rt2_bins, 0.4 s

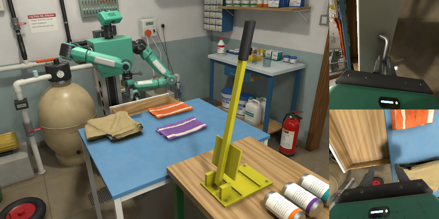R 606 -83 956, 0 0 -100, 100 0 0, 62. L 291 109 731, 83 0 -55, -55 1 -83, 12. Base. Camera 2195 -672 1586, -80 43 -41, 49 87 -5

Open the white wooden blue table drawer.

0 128 128 128 128 128 128 111 121 128 128 128 128 128 255 128 128 128
